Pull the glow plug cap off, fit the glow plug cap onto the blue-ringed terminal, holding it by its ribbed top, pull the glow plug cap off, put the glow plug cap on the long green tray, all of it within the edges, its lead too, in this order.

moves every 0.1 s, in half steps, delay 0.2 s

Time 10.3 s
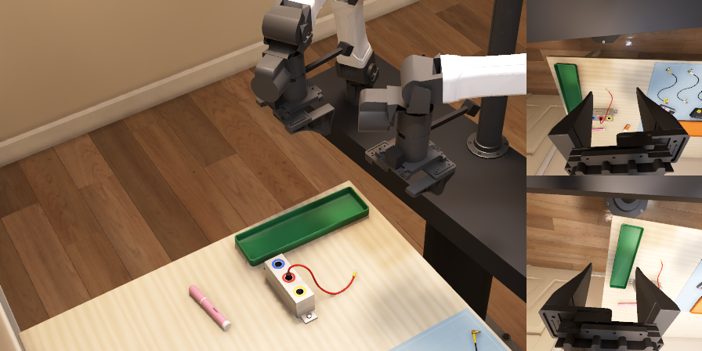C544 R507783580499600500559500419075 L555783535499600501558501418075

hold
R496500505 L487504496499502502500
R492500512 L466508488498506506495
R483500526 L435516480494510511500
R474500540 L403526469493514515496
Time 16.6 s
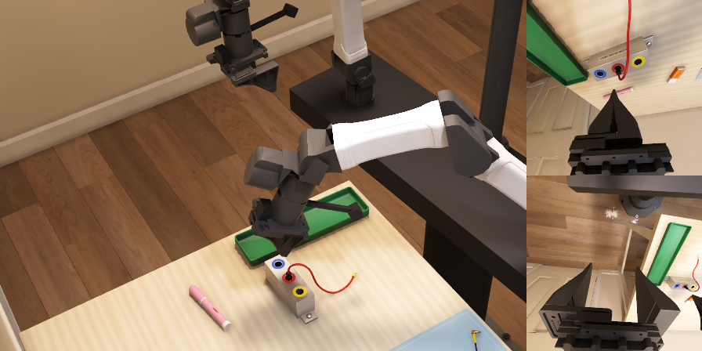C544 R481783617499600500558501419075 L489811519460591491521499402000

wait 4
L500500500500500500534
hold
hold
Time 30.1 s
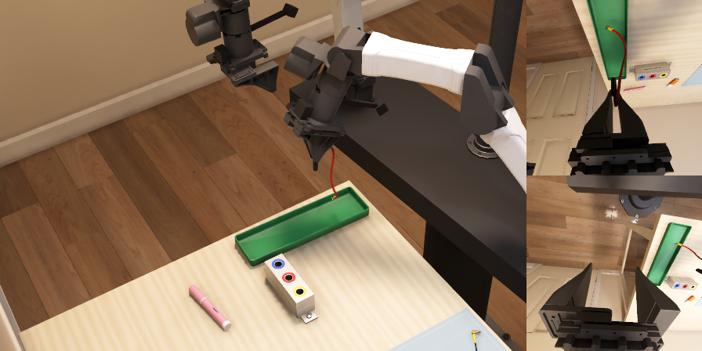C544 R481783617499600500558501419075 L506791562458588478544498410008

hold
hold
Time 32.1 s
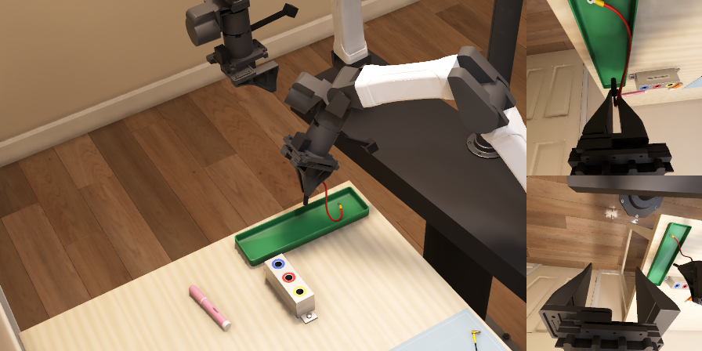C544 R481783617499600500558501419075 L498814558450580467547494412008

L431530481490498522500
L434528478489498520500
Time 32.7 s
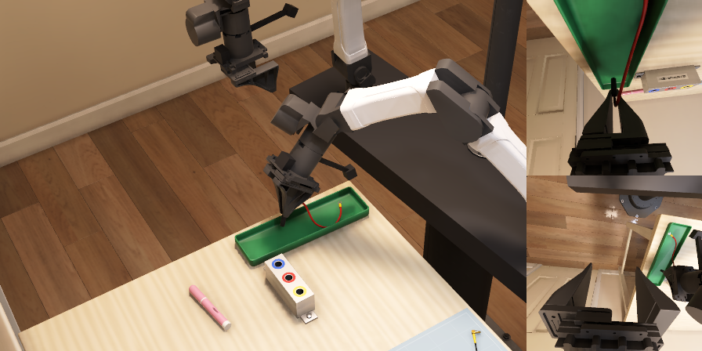C544 R481783617499600500558501419075 L487822553443572461550493414008

L467512459475502504500
L481512456474504502500
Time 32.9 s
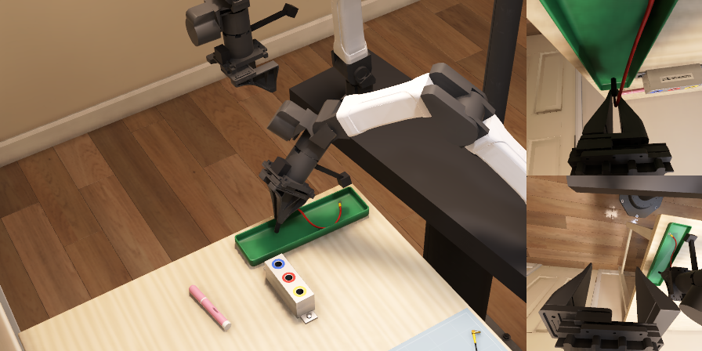C544 R481783617499600500558501419075 L484824551442570459550491414008

L491504453475502500500
L498498455478502503500
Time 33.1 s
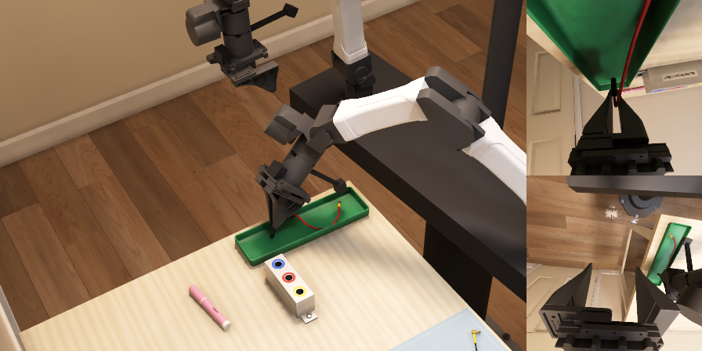C544 R481783617499600500558501419075 L482825548441568455549486414008

L500496462482502502500
L501494471487502502500
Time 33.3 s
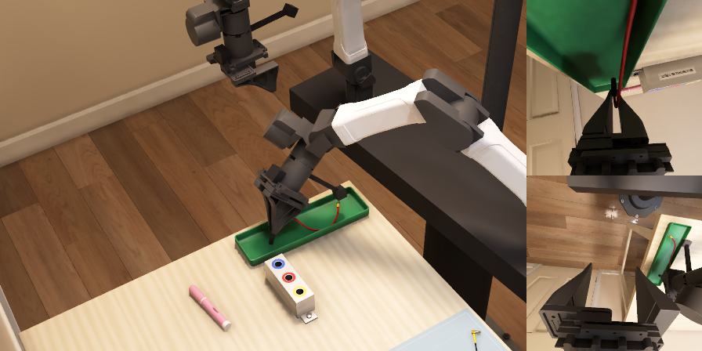C544 R481783617499600500558501419075 L483826545441566452549482415008

hold
hold
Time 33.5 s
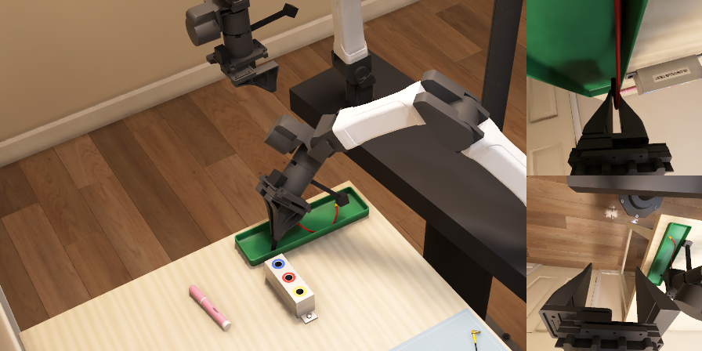C544 R481783617499600500558501419075 L484827543442565450548478415008

L494488494
hold
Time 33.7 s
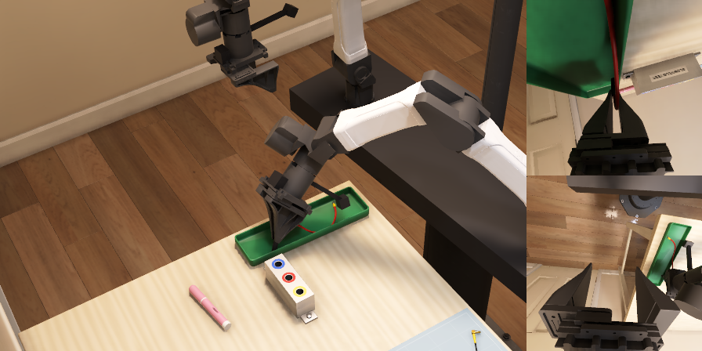C544 R481783617499600500558501419075 L483827542441564450548477415008

hold
L495490496497500503519
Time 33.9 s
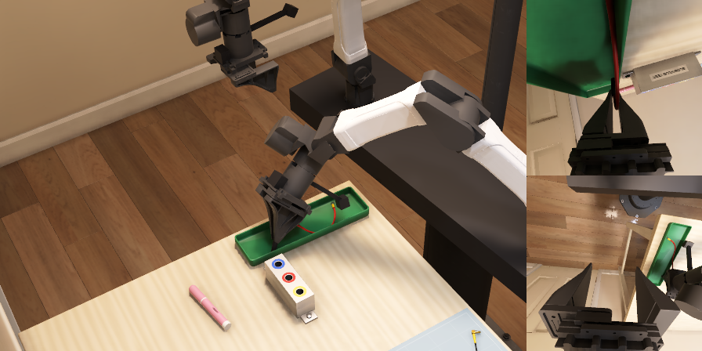C544 R481783617499600500558501419075 L483827542441564450548477415008

hold
hold
hold
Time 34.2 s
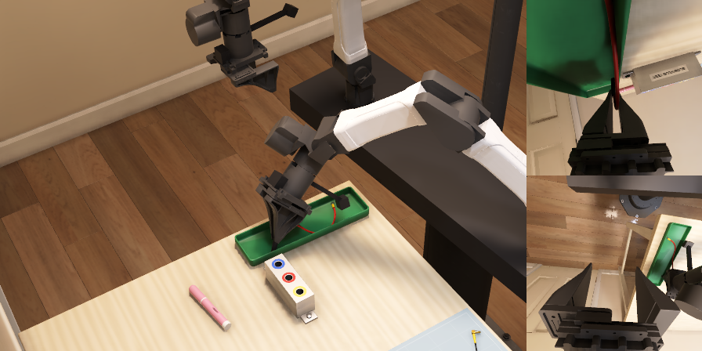C544 R481783617499600500558501419075 L483827542441564450547477415023

L497488497499498504500
L502480501499498502500
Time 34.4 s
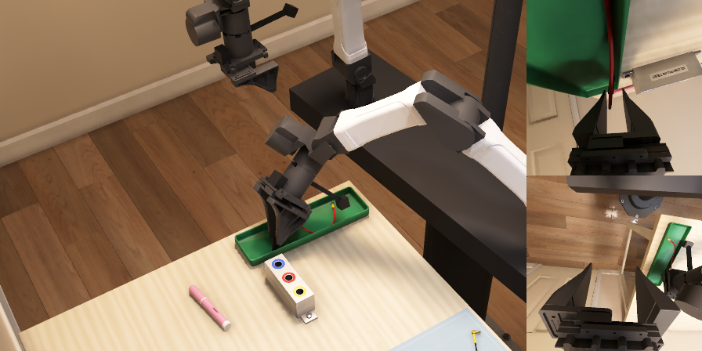C544 R481783617499600500558501419075 L483827542441563450547477415027

L511470506500496500506
L519456513501496498500
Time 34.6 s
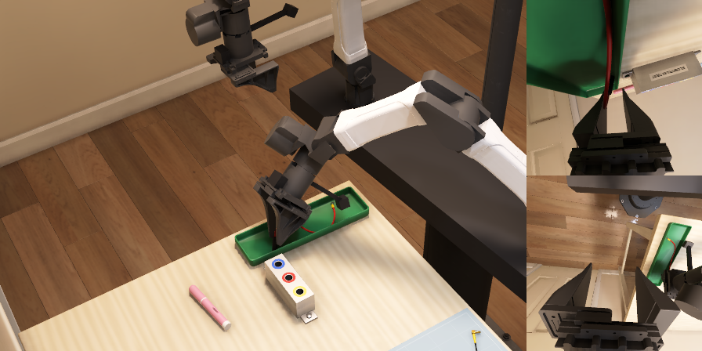C544 R481783617499600500558501419075 L483827542441563450547477415027

L528446518502496494511
L534442518513498487500
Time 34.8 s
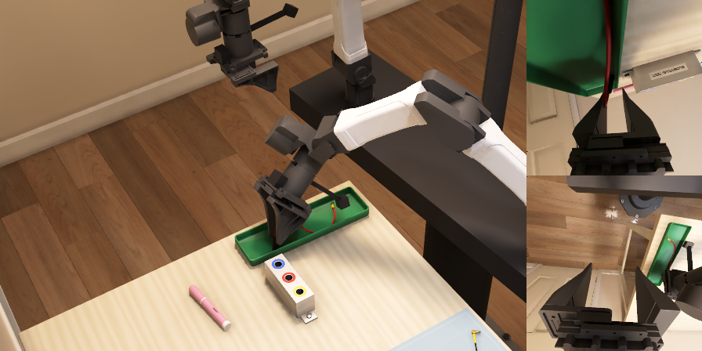C544 R481783617499600500558501419075 L483825543441563450547477415033

L541442510524500479511
L556444502533500471500
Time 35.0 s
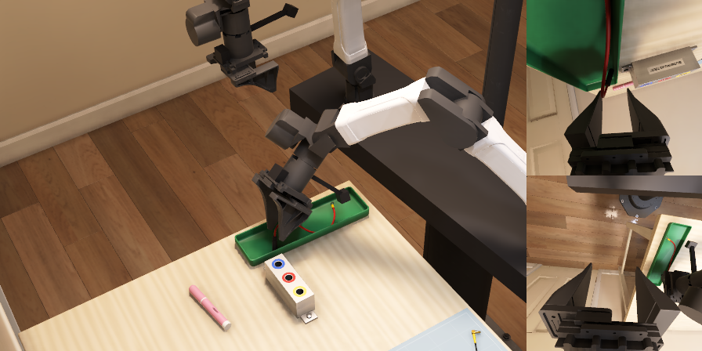C544 R481783617499600500558501419075 L484821545441564450548478415044

L577450498539502467510
L600454492541502465500
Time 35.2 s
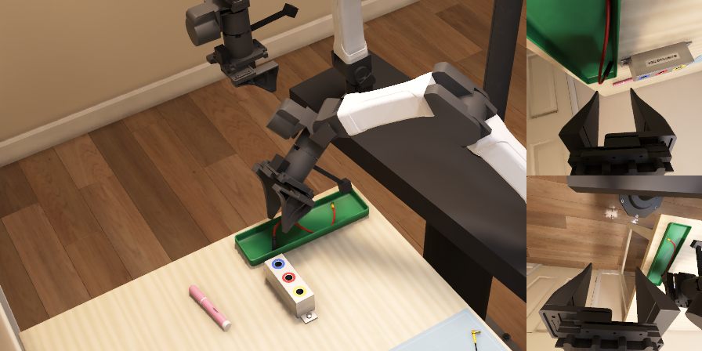C544 R481783617499600500558501419075 L486815545443567453548481414055

L616456487539502467507
L626462484536504470500
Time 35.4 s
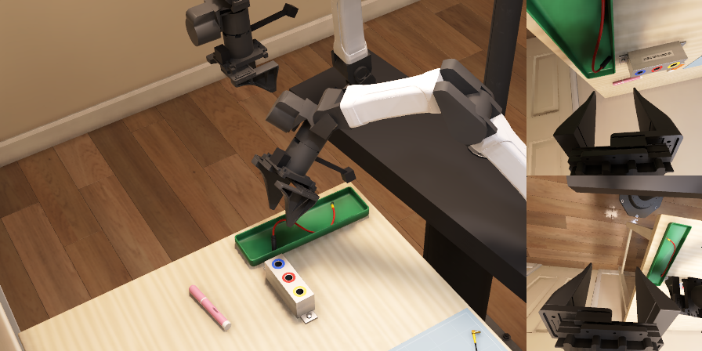C544 R481783617499600500558501419075 L489811544446574459547486413065

L627466482531504472503
L609476484524504479500
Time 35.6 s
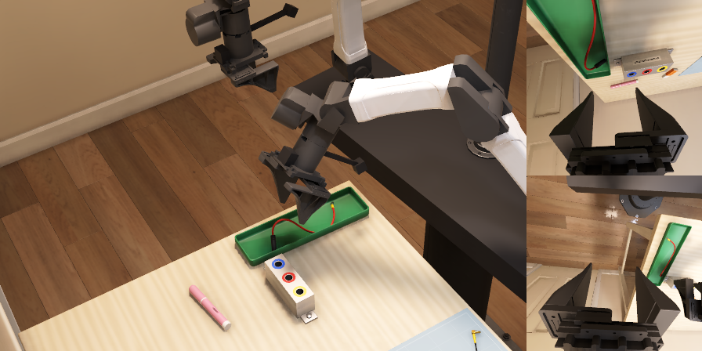C544 R481783617499600500558501419075 L497807542451580466546490412072

L582484488518504483500
L553492495
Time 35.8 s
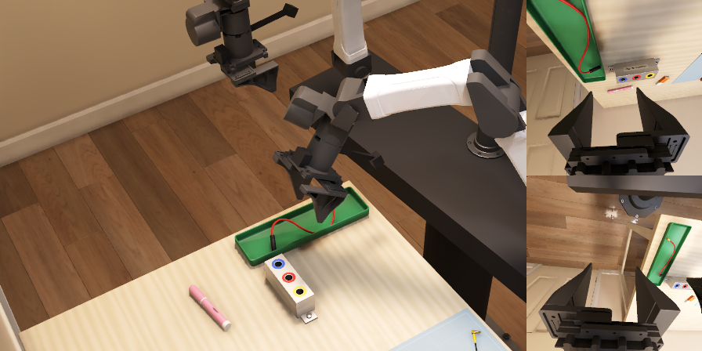C544 R481783617499600500558501419075 L506804540456585471545494411075

L528498499508502494500
hold
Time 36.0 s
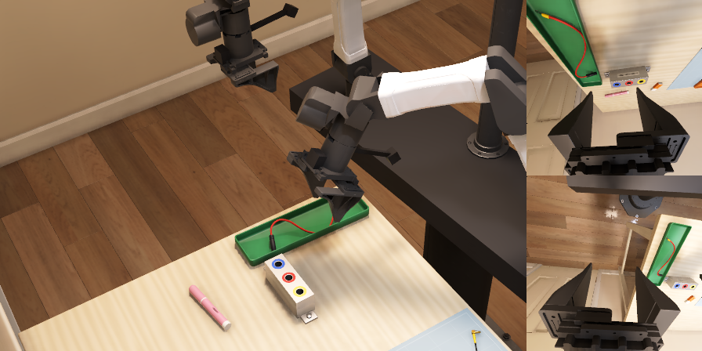C544 R481783617499600500558501419075 L512802539459588475545496411075

L508500503
L503498503503502499500
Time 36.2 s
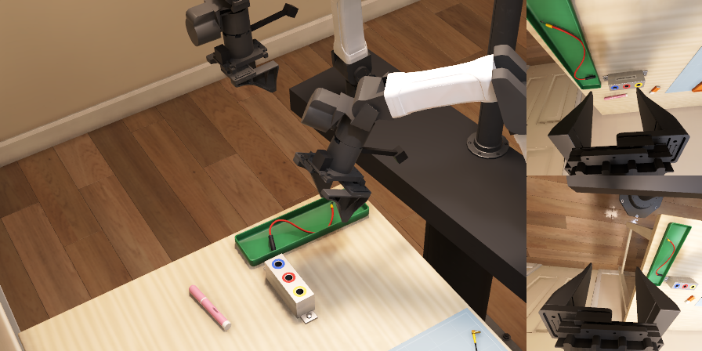C544 R481783617499600500558501419075 L514802538460589477545496411075

hold
hold
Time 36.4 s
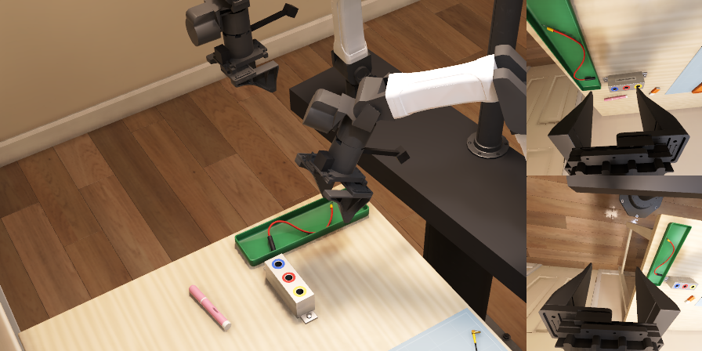C544 R481783617499600500558501419075 L514803538461589477544497410075

hold
hold
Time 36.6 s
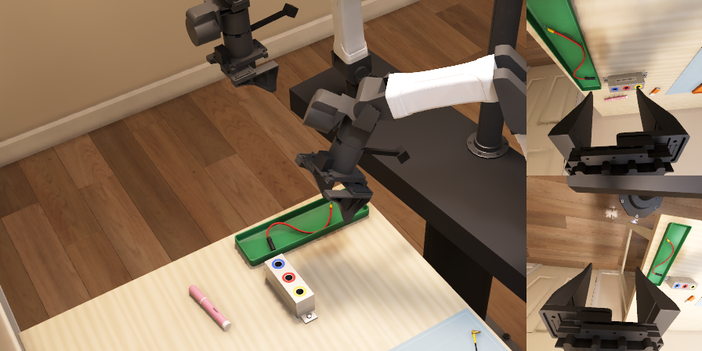C544 R481783617499600500558501419075 L514803538461589477544497410075

hold
hold
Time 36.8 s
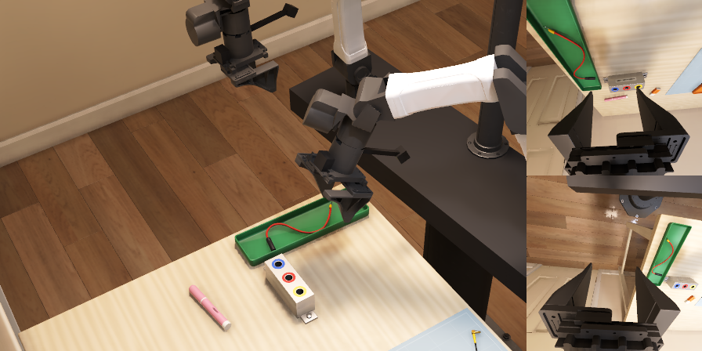C544 R481783617499600500558501419075 L514803539461589477544497410075

hold
hold
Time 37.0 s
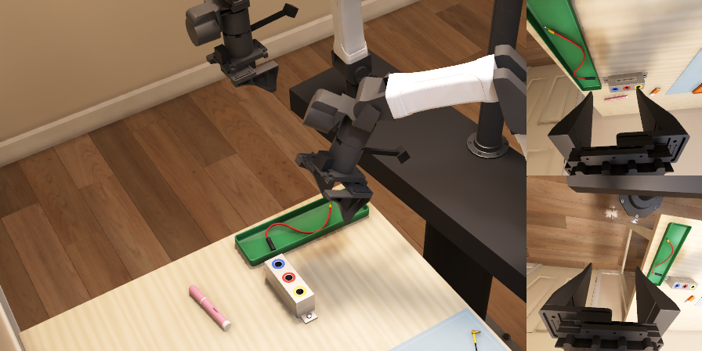C544 R481783617499600500558501419075 L514803539461589477544497410075

hold
hold
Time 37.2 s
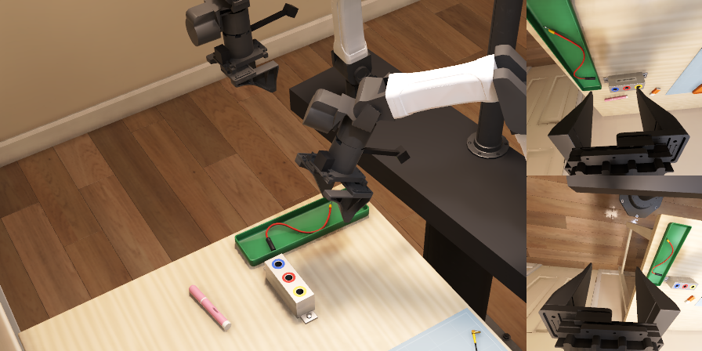C544 R481783617499600500558501419075 L514803539461589477544497410075

hold
hold
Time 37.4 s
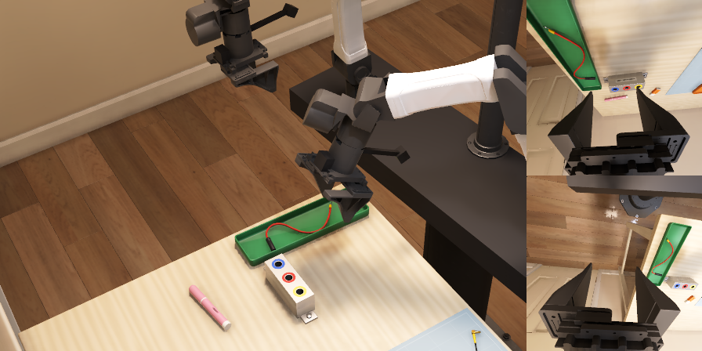C544 R481783617499600500558501419075 L514803539461589477544497410075

hold
hold
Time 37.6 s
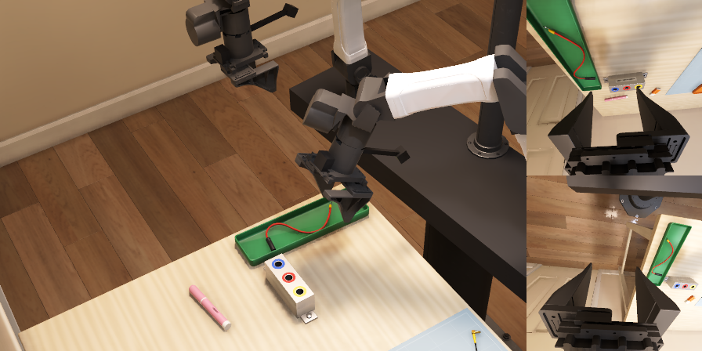C544 R481783617499600500558501419075 L514803539461589477544497410075

hold
hold
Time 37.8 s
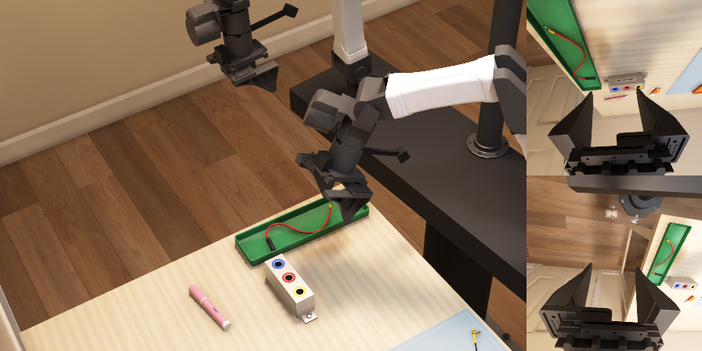C544 R481783617499600500558501419075 L514803539461589477544497410075

done
